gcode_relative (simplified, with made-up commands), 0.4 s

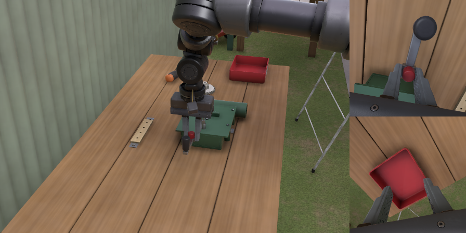R 590 -482 182, 0 0 -100, 98 -19 0, 54. L 536 120 79, 0 0 -100, 99 16 0, 21. Base. Camera 144 1074 721, 37 -79 -49, -91 -42 -1

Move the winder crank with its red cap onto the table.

T2 G91 G1 X0.3 Y1.6 Z-45.3 A0.0 B0.0 C0.0 S0.0
